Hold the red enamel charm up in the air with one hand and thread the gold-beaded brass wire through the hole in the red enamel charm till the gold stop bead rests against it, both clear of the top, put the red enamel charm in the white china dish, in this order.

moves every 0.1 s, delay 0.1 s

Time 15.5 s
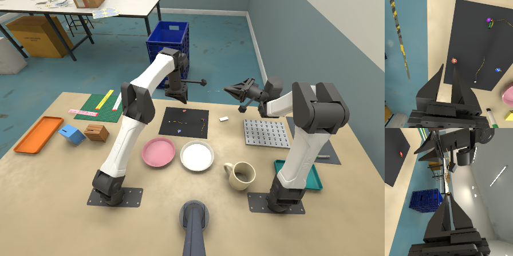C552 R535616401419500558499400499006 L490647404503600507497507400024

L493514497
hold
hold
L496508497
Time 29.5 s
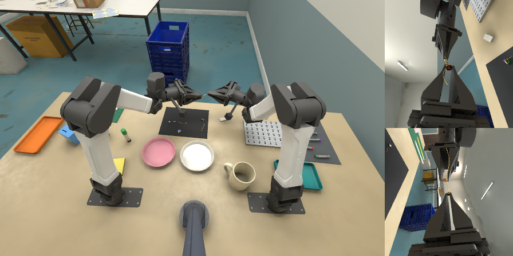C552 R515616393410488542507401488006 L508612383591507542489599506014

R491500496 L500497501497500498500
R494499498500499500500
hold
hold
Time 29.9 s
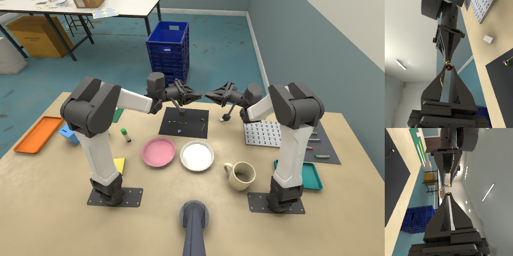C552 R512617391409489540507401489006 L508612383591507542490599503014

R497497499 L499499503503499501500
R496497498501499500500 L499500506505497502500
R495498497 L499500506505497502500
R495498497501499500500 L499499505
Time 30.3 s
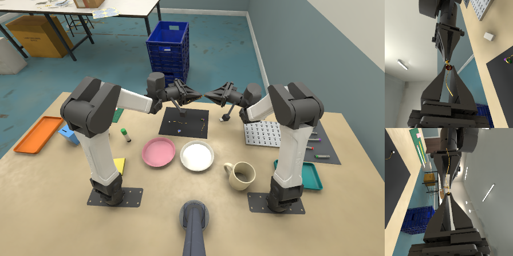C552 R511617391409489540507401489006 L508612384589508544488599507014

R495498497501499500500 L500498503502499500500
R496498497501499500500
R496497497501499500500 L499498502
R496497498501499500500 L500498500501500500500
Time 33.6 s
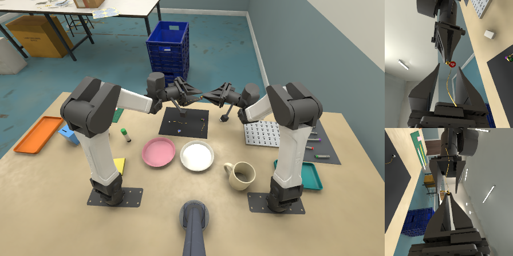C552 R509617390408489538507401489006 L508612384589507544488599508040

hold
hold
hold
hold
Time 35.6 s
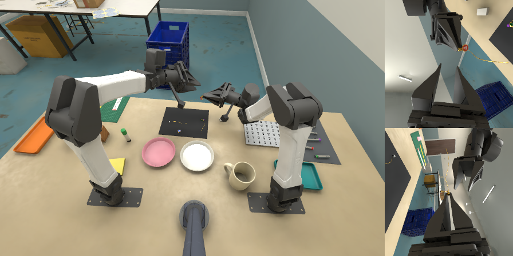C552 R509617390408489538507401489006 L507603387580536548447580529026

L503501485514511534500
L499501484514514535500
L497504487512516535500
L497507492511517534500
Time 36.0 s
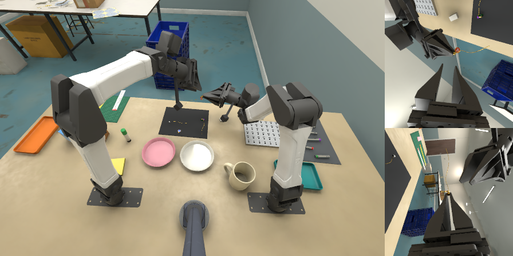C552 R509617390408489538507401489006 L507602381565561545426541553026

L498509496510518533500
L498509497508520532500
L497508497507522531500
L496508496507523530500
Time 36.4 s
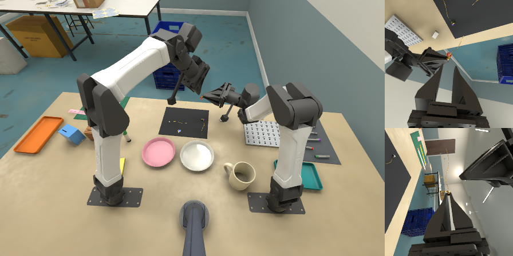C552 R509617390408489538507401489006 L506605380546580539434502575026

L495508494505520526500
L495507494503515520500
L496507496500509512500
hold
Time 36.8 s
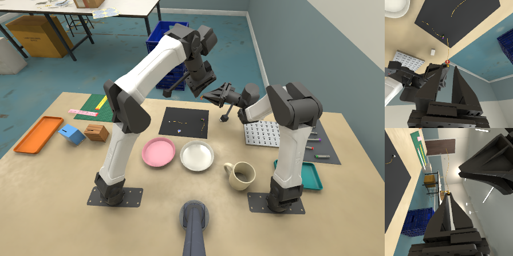C552 R509617390408489538507401489006 L504606379532588535453482587026

hold
hold
L501505502499497498500
L501510503498493496500
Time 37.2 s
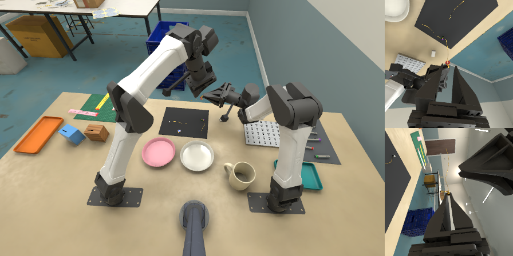C552 R509617390408489538507401489006 L505608379532588535451484586026

L502514502498492496500
L501512502498494496500
L501508503499496497500
L501507504
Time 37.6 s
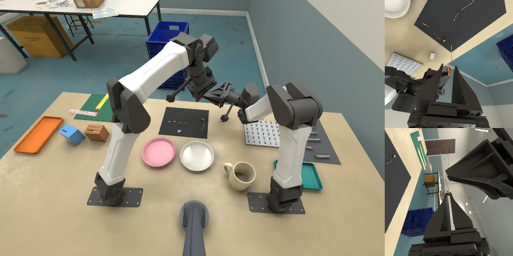C552 R509617390408489538507401489006 L506615380531589533445488583026

L501502503
hold
hold
hold
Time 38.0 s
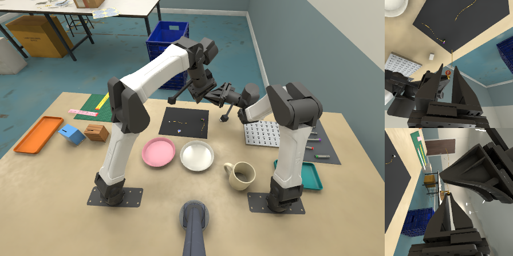C552 R509617390408489538507401489006 L506617380531589534445488583026

L499495501501499499496
hold
L498495501
L498495501501499499496
hold
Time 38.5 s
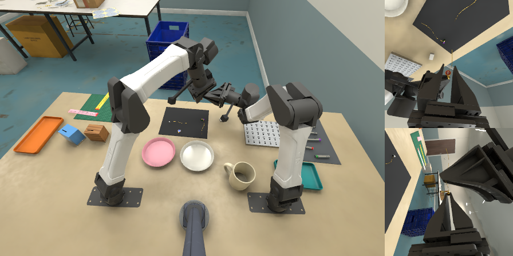C552 R509617390408489538507401489006 L506617380531589534445488583018

L499495501501499499496
hold
L498495501501499499496
hold
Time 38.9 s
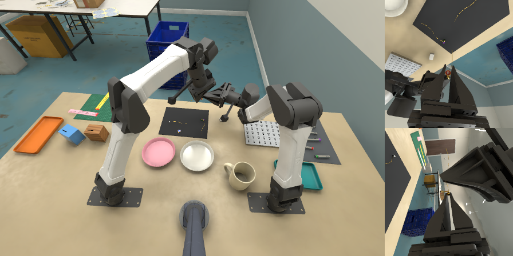C552 R509617390408489538507401489006 L506617380531589534445488583010

L499495501501499499497
hold
L498495501501499499497
hold
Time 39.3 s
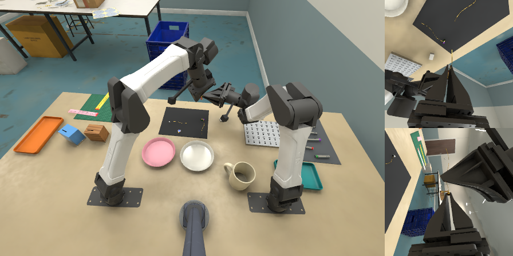C552 R509617390408489538507401489006 L506617380531589534445488583000

hold
hold
hold
hold
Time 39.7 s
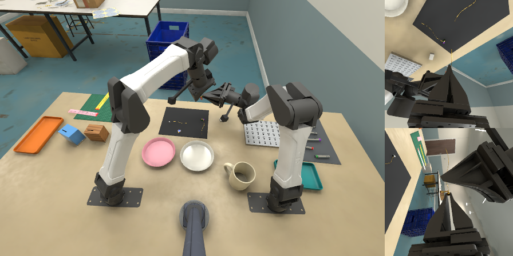C552 R509617390408489538507401489006 L506617380531589534445488583000

hold
hold
hold
hold
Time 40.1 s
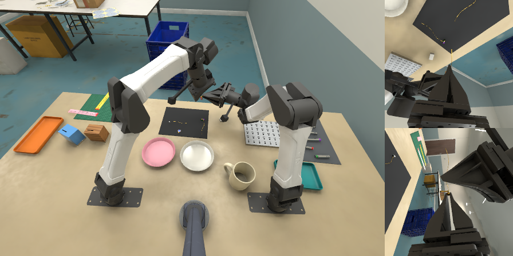C552 R509617390408489538507401489006 L506617380531589534445488583000

hold
hold
hold
hold
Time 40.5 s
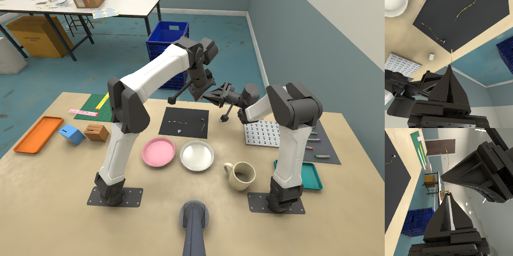C552 R509617390408489538507401489006 L506617380531589534445488583000

hold
hold
hold
hold
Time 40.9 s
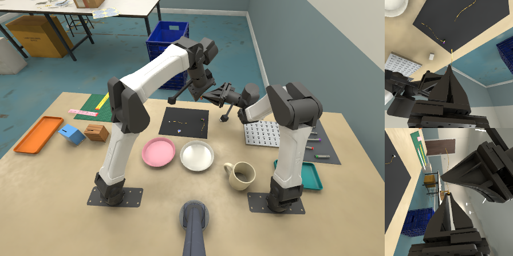C552 R509617390408489538507401489006 L506617380531589534445488583000

hold
hold
hold
hold
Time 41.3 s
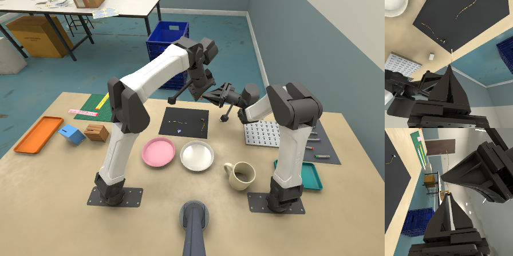C552 R509617390408489538507401489006 L506617380531589534445488583000

hold
hold
hold
hold
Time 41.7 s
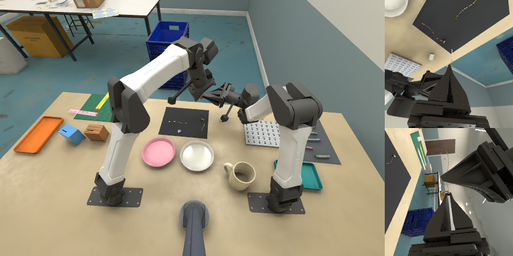C552 R509617390408489538507401489006 L506617380531589534445488583000

hold
hold
hold
hold
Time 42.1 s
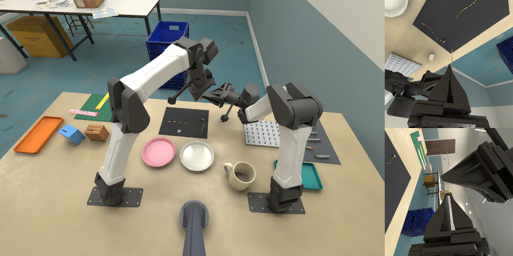C552 R509617390408489538507401489006 L506617380531589534445488583000

hold
hold
hold
hold
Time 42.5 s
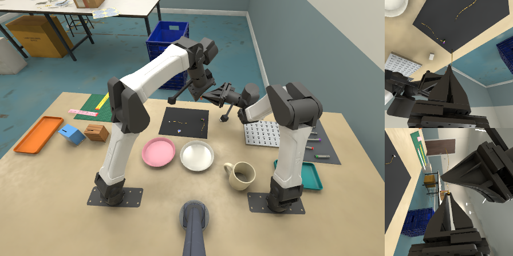C552 R509617390408489538507401489006 L506617380531589534445488583000

hold
hold
hold
hold
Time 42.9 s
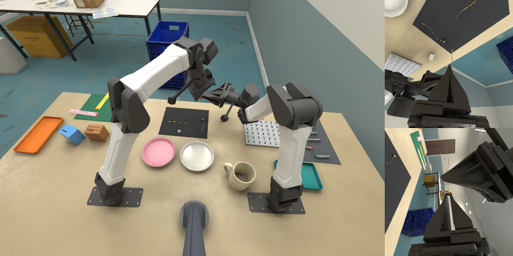C552 R509617390408489538507401489006 L506617380531589534445488583000

hold
hold
hold
hold
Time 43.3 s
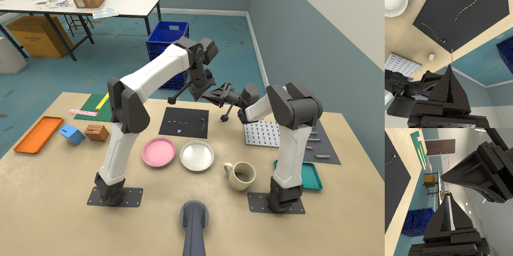C552 R509617390408489538507401489006 L506617380531589534445488583000

hold
hold
hold
hold
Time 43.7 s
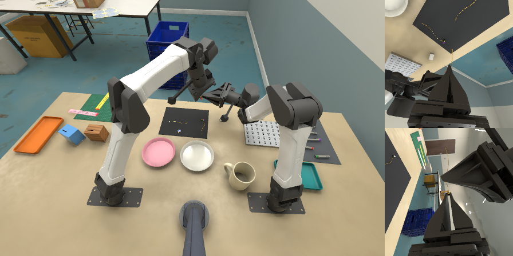C552 R509617390408489538507401489006 L506617380531589534445488583000

hold
hold
hold
hold
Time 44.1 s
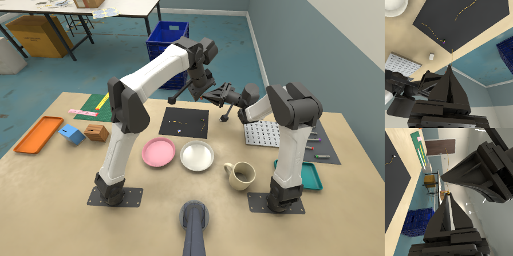C552 R509617390408489538507401489006 L506617380531589534445488583000

hold
hold
hold
hold
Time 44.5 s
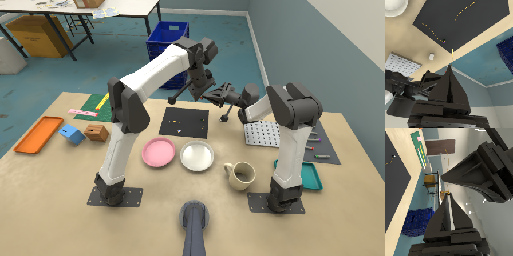C552 R509617390408489538507401489006 L506617380531589534445488583000

hold
hold
hold
hold
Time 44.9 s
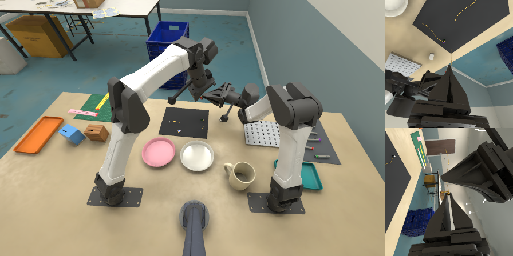C552 R509617390408489538507401489006 L506617380531589534445488583000

hold
hold
hold
hold
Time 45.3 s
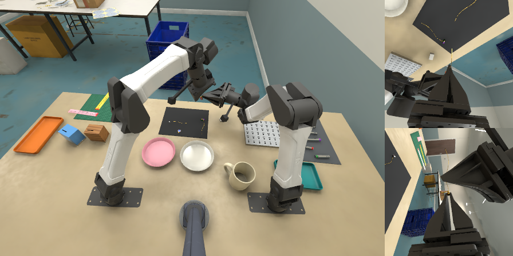C552 R509617390408489538507401489006 L506617380531589534445488583000

hold
hold
hold
hold
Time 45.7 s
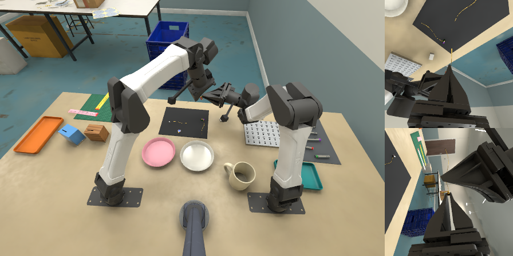C552 R509617390408489538507401489006 L506617380531589534445488583000

hold
hold
hold
hold
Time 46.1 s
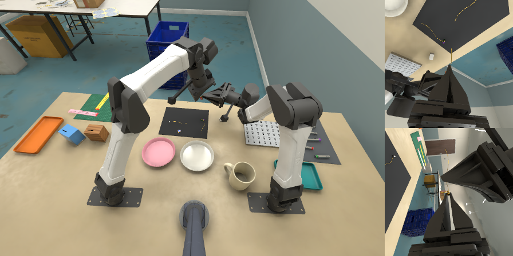C552 R509617390408489538507401489006 L506617380531589534445488583000

hold
hold
hold
R498498499501499500534
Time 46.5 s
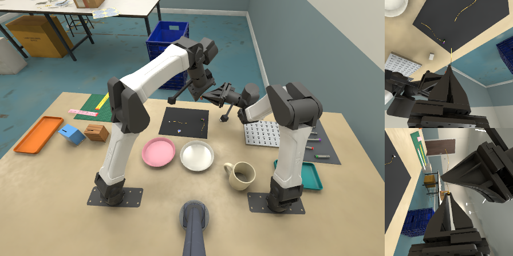C552 R509617390408489538507401489006 L506617380531589534445488582000

hold
hold
hold
hold
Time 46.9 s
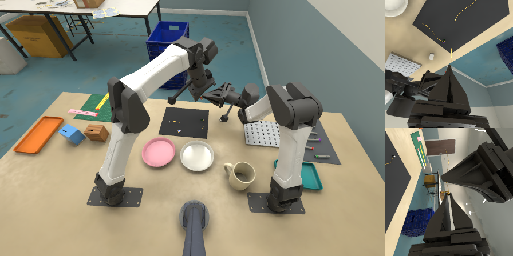C552 R509617390408489538507401489013 L506617380531589534445488582000

hold
hold
hold
R503499503501501500500
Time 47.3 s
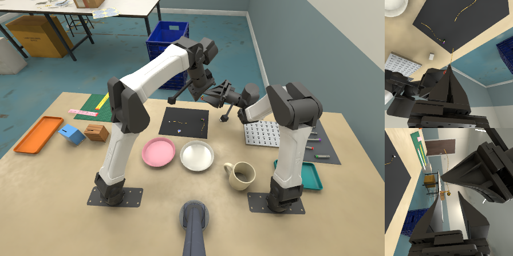C552 R509617390408489538507401489040 L506617380531589534445488582000

R512500509500503500500
R521498511500506500500 L500496493500502500500
R532493509501511501500 L502499481499506502500
R539488503501514501500 L501501467497511505500
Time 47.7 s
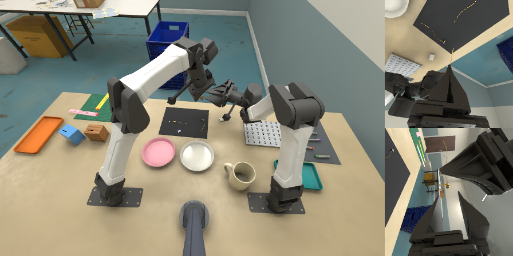C552 R518617393413489547506401489040 L507618376530590531449488585000

R543486497502516502500 L501503455496516507500
R541486493502516502500 L498504450496518507500
R535489489502515502500 L494507449496518508500
R528490488501512501500 L492509451497519508500
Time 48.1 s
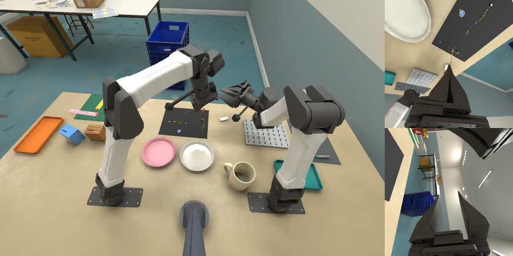C552 R532614391423487562506401487040 L506621360526594520468489594000

R522492489501509501500 L492513453497520508500
R514493493501506501500 L493518456497520508500
R507496496501504501500 L497524459496520508500
L497528459496521508500
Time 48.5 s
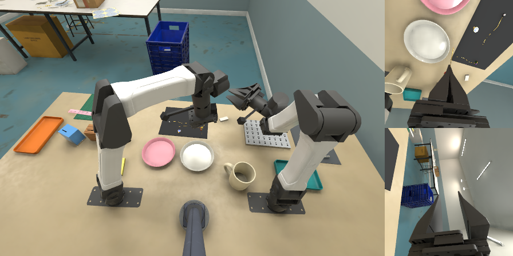C552 R537612388428487568505401486040 L504629342517598508496493600000

L496529460496521508500
L493525465497519507500
L494518474497515505500
L495509483498510503500
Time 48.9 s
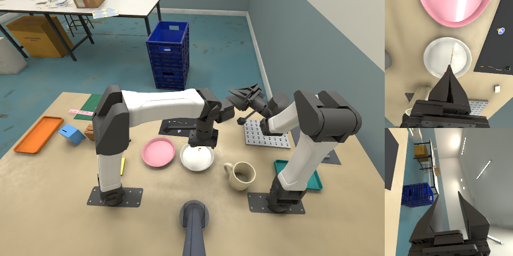C552 R537613388429487569505401486040 L502640329507600499521499598000

L498502491
L499499497500503499500
hold
hold
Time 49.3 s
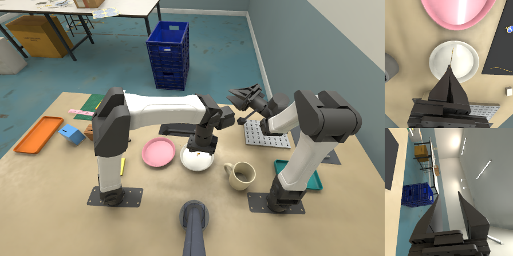C552 R537613388429487569505401486040 L501641327505600498525500597000

hold
L501498499
hold
hold
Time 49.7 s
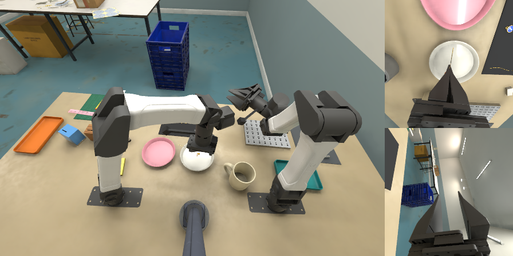C552 R537613388429487569505401486040 L501641327505600498525501597000

L501509501501497500500
L502519503501494501500
L502524503500493502500
L503522503500494502500
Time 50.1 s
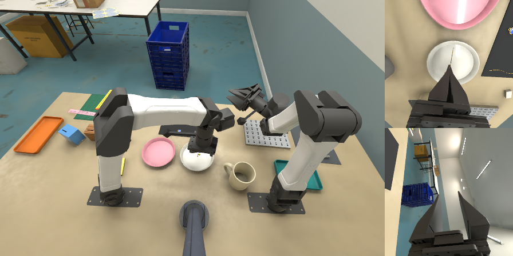C552 R537613388429487569505401486040 L502646328505600499519500598000

L505517505500497501500
L507512507501499500500
L508509508
L510507509
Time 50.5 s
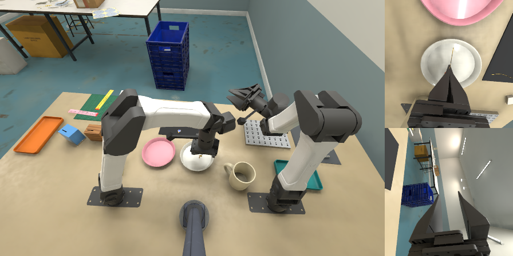C552 R537613388429487569505401486040 L504651329504600500517499599000

L510505509500500499500
L510505508
L509506507
L508507506
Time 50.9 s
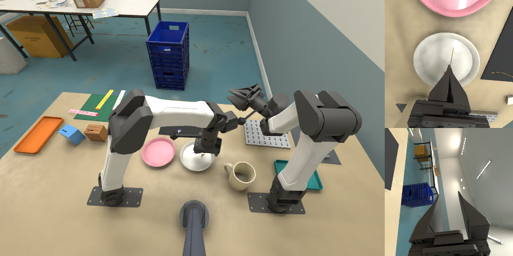C552 R537613388429487569505401486040 L507652331505600500517499599000

L507507505
L507507505
hold
hold
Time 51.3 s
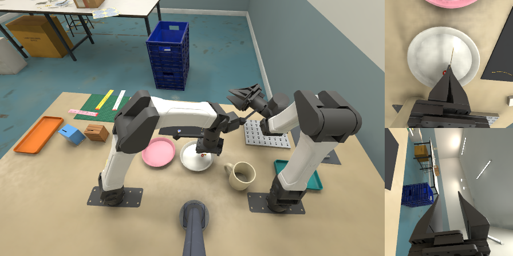C552 R537613388429487569505401486040 L509654332505600500517499599000

hold
L502502502500500499512
hold
L502502502
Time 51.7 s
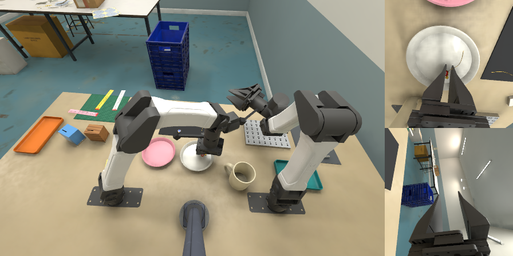C552 R537613388429487569505401486040 L509654333506600500517499599012

hold
L501502502499500500518
hold
hold
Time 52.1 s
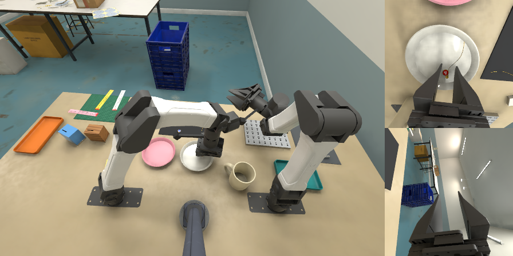C552 R537613388429487569505401486040 L509654333506600499517500599030

hold
L501500501
L500494501500500500500
L500487501500500499500
L501480501
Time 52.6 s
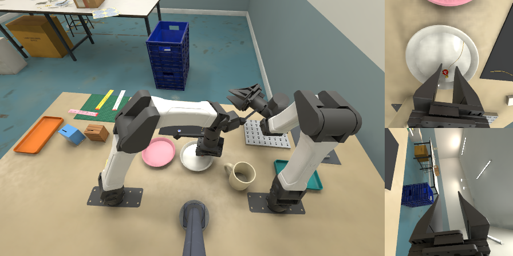C552 R537613388429487569505401486040 L508652333505600499517500599030

L502473501
L504465502
L504460502501500497500
L501458501
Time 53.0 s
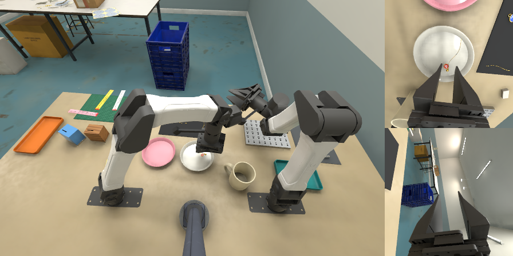C552 R537613388429487569505401486040 L509643333505600499517500599030

L499459499
L498465499
L498473500
L499483499
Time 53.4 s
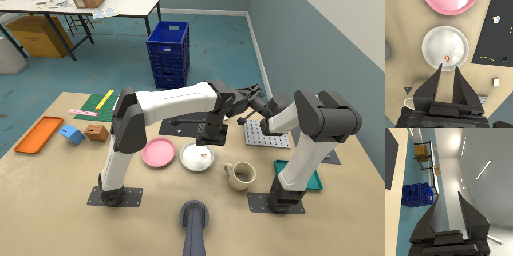C552 R537613388429487569505401486040 L508631333505600499517500599030

hold
hold
hold
hold
